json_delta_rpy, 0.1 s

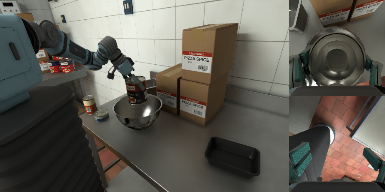R 253 -288 374, 0 0 -100, 0 -100 0, 120. L 320 391 233, 35 33 -88, 69 -73 1, 99. Camera 545 -289 521, -25 86 -44, 97 23 -9

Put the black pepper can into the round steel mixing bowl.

{"left": {"grip": 0.72}}
